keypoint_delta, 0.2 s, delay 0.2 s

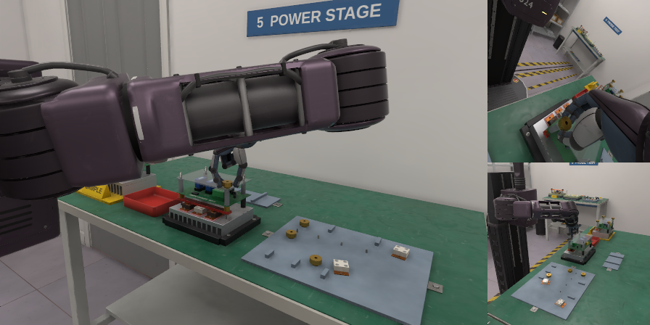R -27 200 635, 1 100 0, -97 1 24, 20, tips 11 24 104, 20 57 106, 4 56 105, -9 36 47, -18 35 43. Base. Camera 324, 1 24 97, 100 -2 0

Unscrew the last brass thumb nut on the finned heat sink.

R499499499482501471517501529t500498500i500501500m500502500r500500501l501499501 B500500500
